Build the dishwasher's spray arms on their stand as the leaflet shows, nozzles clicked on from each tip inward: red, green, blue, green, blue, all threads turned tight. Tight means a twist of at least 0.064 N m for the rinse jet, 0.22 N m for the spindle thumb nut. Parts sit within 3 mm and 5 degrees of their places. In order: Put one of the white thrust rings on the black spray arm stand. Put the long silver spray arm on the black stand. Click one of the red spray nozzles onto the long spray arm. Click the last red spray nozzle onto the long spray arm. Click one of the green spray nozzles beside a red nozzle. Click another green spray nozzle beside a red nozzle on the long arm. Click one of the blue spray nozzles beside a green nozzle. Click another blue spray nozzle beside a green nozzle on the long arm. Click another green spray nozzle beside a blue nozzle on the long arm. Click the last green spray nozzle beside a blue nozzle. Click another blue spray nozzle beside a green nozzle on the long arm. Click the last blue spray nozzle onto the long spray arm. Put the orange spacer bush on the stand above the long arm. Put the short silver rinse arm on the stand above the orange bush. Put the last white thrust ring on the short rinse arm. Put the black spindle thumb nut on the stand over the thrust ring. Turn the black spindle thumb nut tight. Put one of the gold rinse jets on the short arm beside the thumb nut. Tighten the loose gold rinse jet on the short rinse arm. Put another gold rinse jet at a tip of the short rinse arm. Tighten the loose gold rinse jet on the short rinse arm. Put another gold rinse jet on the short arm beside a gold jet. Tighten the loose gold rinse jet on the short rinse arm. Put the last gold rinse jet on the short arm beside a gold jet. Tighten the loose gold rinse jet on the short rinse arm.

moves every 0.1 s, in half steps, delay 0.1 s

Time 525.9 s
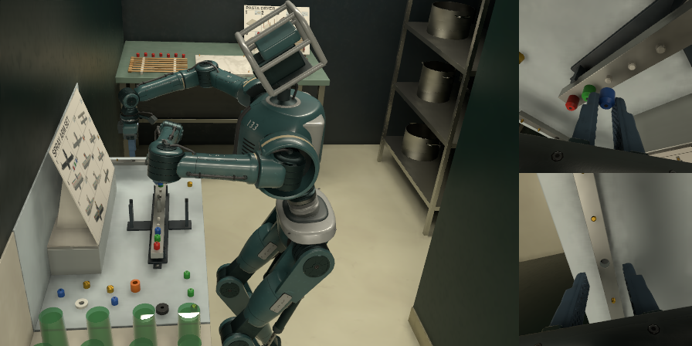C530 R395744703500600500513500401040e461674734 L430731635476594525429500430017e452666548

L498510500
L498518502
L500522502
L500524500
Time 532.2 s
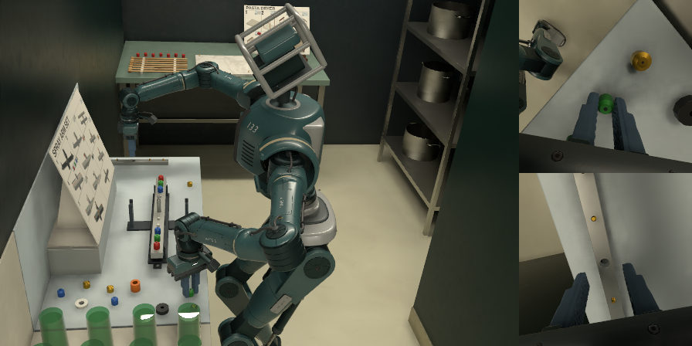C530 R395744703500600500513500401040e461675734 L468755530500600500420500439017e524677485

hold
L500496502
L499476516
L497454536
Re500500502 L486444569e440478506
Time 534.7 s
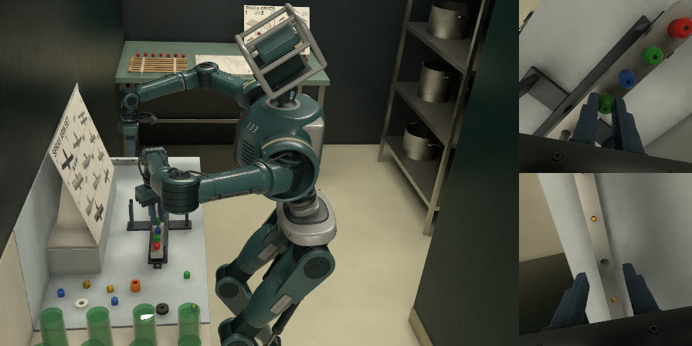C530 R395744703500600500513500401040e462676734 L437738586500600500420500439016e465668518

L500518500
L500518500
L500524500
hold
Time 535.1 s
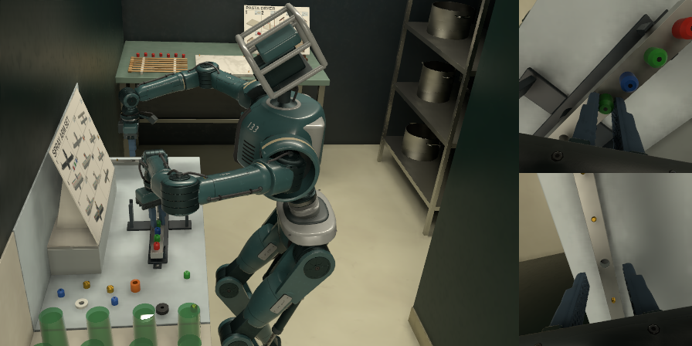C530 R395743703500600500513500401040e462676734 L438740586500600500420500439016e464669518

hold
hold
L500510500
L500498500e500492502
L500496500
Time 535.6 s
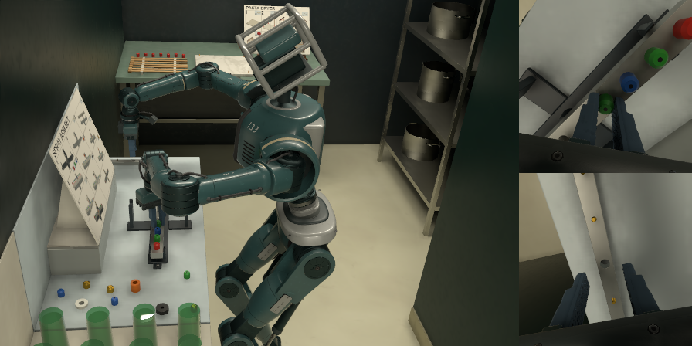C530 R395744703500600500513500401040e462676734 L437740586500600500421500439016e464668518

hold
hold
hold
L500496500500500500515
hold
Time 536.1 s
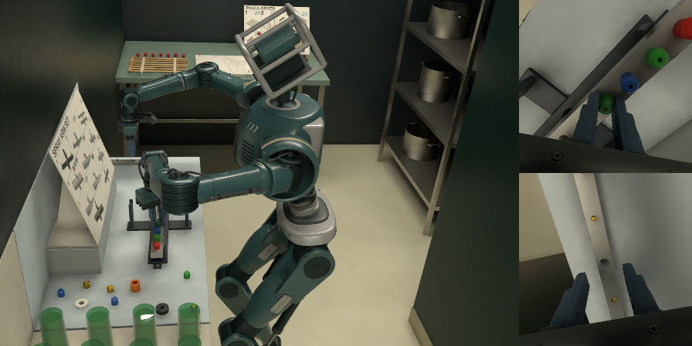C530 R395744703500600500513500401040e462676734 L437740586500600500420500439016e464668518

hold
hold
L500498498
L501478496
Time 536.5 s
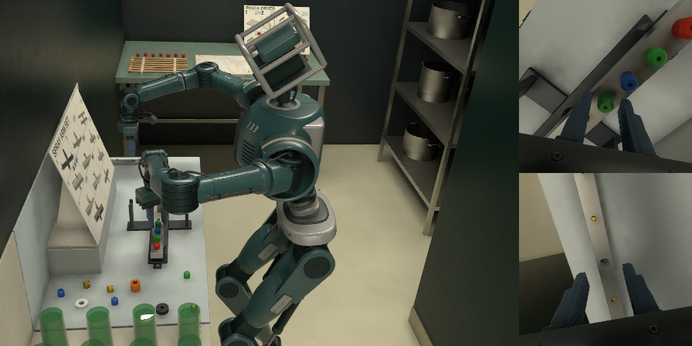C530 R395744703500600500513500401040e462676734 L437739586500600500420500439031e465668518

L506456489
L529460459
L552476425
L566494401e588498415
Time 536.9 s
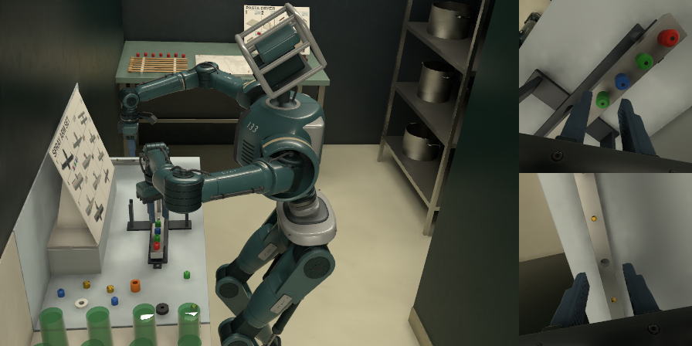C530 R395744704500600500513500401040e462676734 L442732579500600500420500439031e473665509

L572508392e607508413
L574524392e620520418
L571536398
L554550423
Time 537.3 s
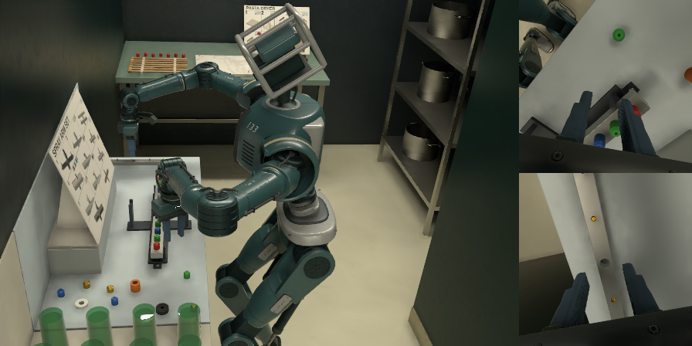C530 R395744703500600500513500401040e462676734 L457735557499600501420500439031e498668491

L534558450
L517540477
L505514493
hold
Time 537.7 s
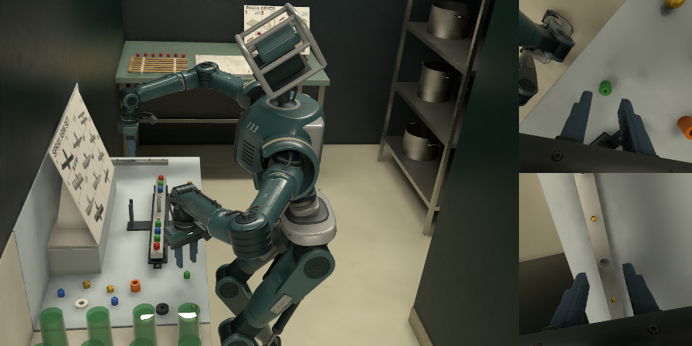C530 R395744703500600500513500401040e462676734 L464744547500600500420500439031e506672488

L500500500
L500504500
L500522500
L500542500
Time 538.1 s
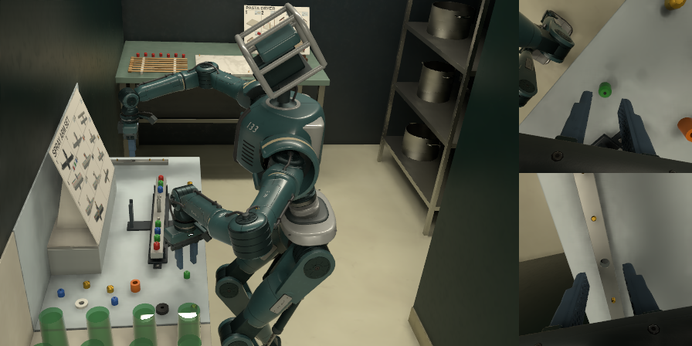C530 R395744703500600500513500401040e462676734 L464746547500600500420500439031e506673488

L500548500
L500542502
L500524502
hold
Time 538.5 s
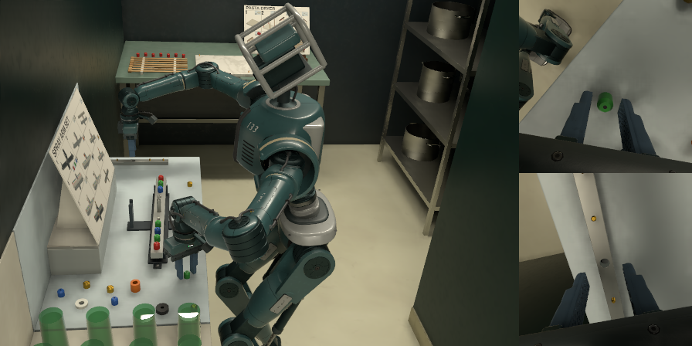C530 R395744703500600500513500401040e462676734 L463754548500600500420500439031e503676489

hold
hold
L500500500500500500469
hold
hold
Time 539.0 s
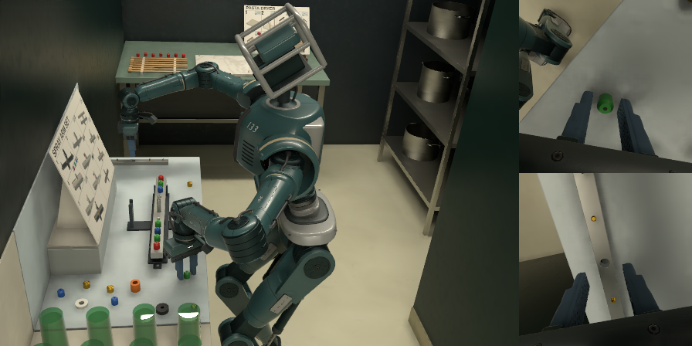C530 R395744703500600500513500401040e462676734 L463754547500600500420500439021e503676489

hold
hold
hold
L501482504
L499452514
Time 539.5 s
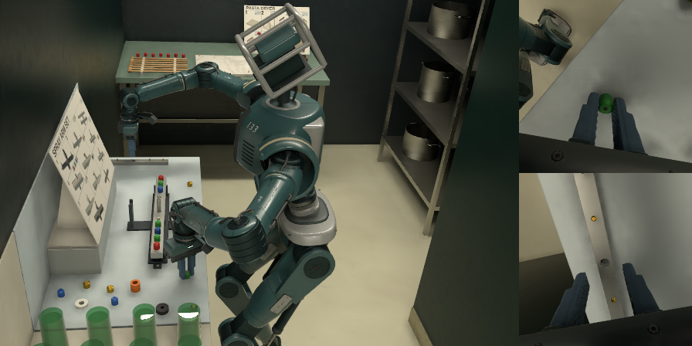C530 R395744703500600500513500401040e462676734 L464754548500600500420500439016e504676489

L497430536e476472509
L493420566e440460525
L486422591e410456543
L480432604e394460563
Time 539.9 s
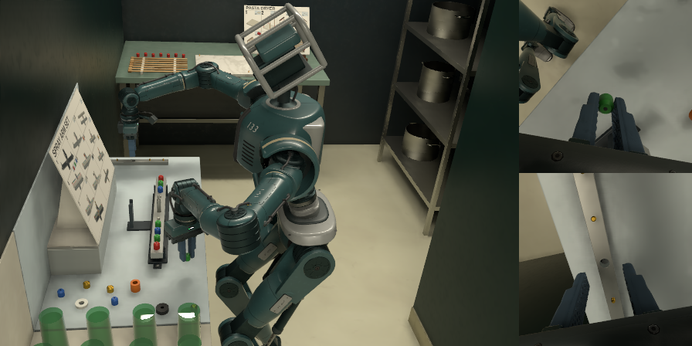C530 R395744703500600500513500401040e462676734 L462739558500600500420500439016e492668494

L473444609e393462577
L466454612e399466590
L460462612e409472598
L455468613e420478605
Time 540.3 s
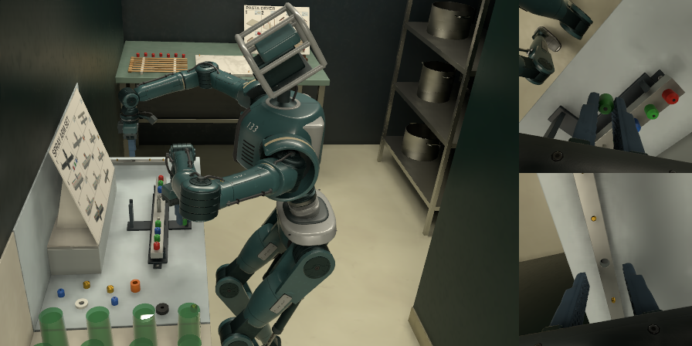C530 R395744703500600500513500401040e461676734 L456727582500600500420500439016e470660513

L449478614e430486607
L443486613e442492609
L438498610
L432510605
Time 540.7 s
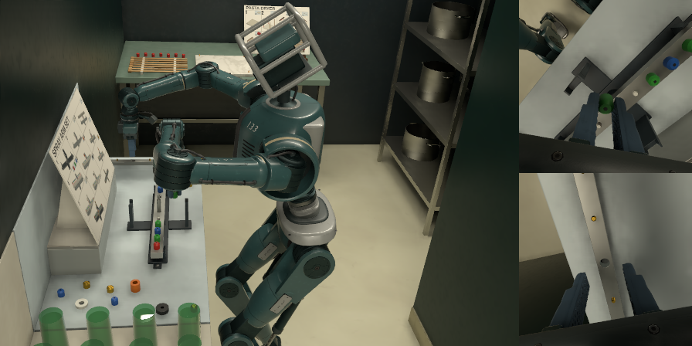C530 R395744703500600500513500401040e462676734 L445722607501600500420501439016e456658537

L438526590
L451542564
L468538537
L483520513
